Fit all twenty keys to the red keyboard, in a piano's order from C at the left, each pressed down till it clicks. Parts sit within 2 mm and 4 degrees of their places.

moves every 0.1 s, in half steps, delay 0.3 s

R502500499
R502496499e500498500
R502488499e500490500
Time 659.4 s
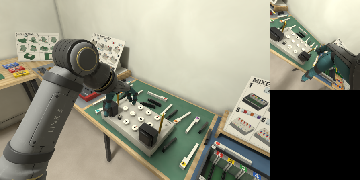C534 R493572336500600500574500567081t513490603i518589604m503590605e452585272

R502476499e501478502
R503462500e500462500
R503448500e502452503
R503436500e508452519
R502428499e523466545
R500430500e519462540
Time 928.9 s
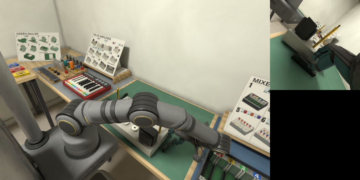C534 R553641357478595524437467571019t512523605i518555606m504555606e513571332

hold
R500504500
hold
hold
hold
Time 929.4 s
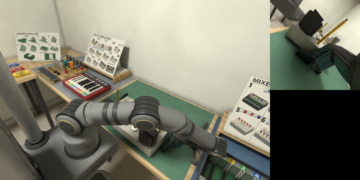C534 R553647358478595524437467571019t512523605i518555606m504555606e514574332

Rt501507500i500494500m500494500
Rt502515498i500490498m500492500
Ri500489497
Rt502512497i500488496m500495499
Rt502518495i499487495m500493498
Rt502522492m500493497
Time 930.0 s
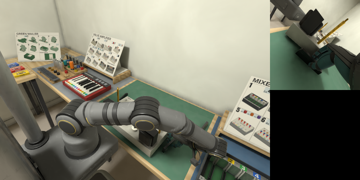C534 R553647357478595524437468571009t513529605i518550605m504551606e514574332

Ri499487495
R500500503t501524490
hold
Rt501525489i498487494
hold
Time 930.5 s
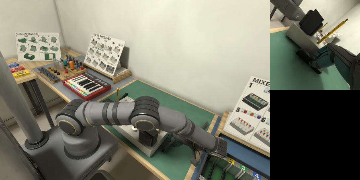C534 R553647357479595524437468571006t513530605i518549605m503549606e514574332

hold
R500490500
R500474500
R500432500
R500386500
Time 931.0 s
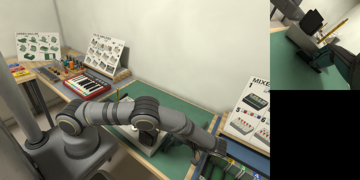C534 R553647358479595524437468571006t512531605i518549605m503550606e514574332

R501332502
R496294505500502500500
R485274520500508500500
R468272541500516500500
R440302578497528500500
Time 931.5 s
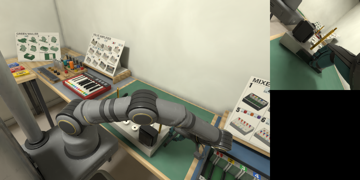C534 R553637357479595524437468571006t512531605i518549605m503550606e511566332

R413342612496540498500
R389398641496548498500
R377444657496552498500
R370478665494548499500
R365494666494542499500
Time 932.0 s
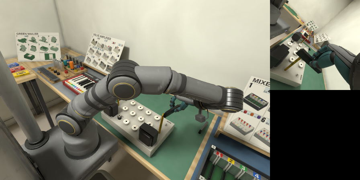C534 R547593366483595525446469578006t512531605i518549605m503550606e495544335

R362500665494534499500
R360502662494528499500
R358502659494518499500
R357502657494510499500
R353502652494502499500
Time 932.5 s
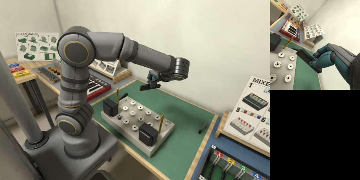C534 R523586397492596526471473592006t512531605i518549605m503550606e464528346

R352502651494494499500
R348502646494488499500
R345500644494480499500
R339500640494474499500
R337498637496468498500
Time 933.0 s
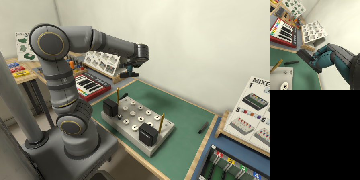C534 R499586424495597522478477595006t512531605i518549605m503550606e445528349

R333498635496464498500
R331494631498462497500
R327494629499460498500
R326494628499458498500
R322500625499458498500
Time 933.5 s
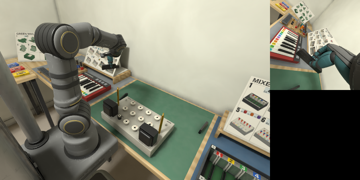C534 R466587452494599515462484591006t512531605i518549605m503550606e453527352

R322512623496458498500
R323546617497462495500
R330586610497464495500
R354646592497472495500
R386692572498478497500
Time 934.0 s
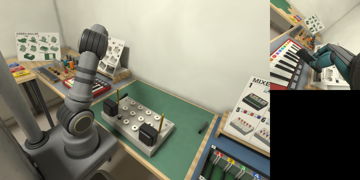C534 R436586473491599511441486579006t512531605i518549605m503550606e468537375

R428712544
R460702524
R484654509
R494604502502498499500
R500554500
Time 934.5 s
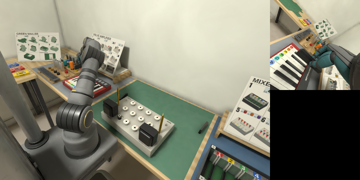C534 R408607492492599506425490566006t512531605i518549605m503550606e458560401

hold
hold
hold
hold
hold
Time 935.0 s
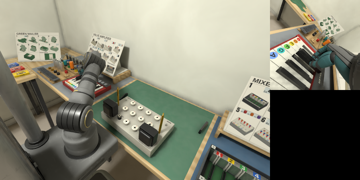C534 R404631494492600506424490564006t512531605i518549605m503550606e457568405

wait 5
R502498496
hold
hold
hold
hold
R502506499503502500500
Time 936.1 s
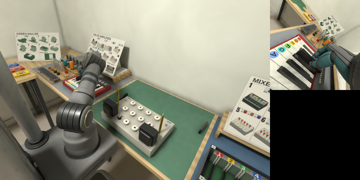C534 R404632494493600506424490564006t512531605i518549605m503550606e457568405

R500514497504504502500
R500520497504506502500
R500524497504506502500
R500524497503504500500
R500524497
R502520499
R502516499
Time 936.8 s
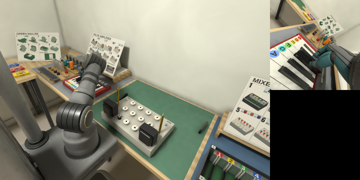C534 R404634494492599509425488566006t512531605i518549605m503550606e458568405

R502512499
hold
R502504499
hold
hold
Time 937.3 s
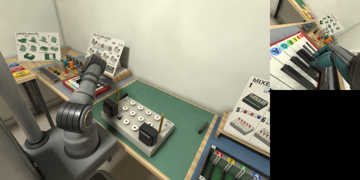C534 R404638493492599509426488566006t512531605i518549605m503550606e458569406

hold
hold
Rt500504499i500493498m500496499
Rt500499500i500499500m500499500
Ri500501500m500501500
Rt500500499i500502500m500502500
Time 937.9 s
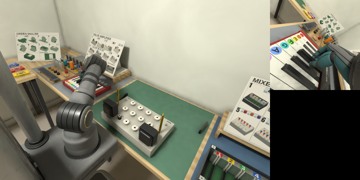C534 R404639493492599509426488566006t512531605i518549605m503550606e458570406

Rt500500499i500503500m500503500
Rt500498500i500503500m500503500
Rt500494500i500506500m500504499
Rt501495500i500504500m500502499
Rt501497500i500501500
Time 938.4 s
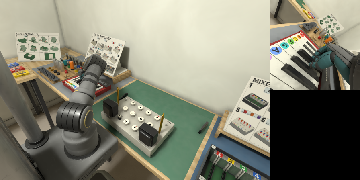C534 R404639493492599509426488566011t512528605i518551605m503552607e458570406

hold
Rt501497500
Ri500499500
hold
Rt501496500
R502488499499500498500
R503472498494498495500t501496501
R507464495488498487500t501496501
R513468493478494479500t500497501
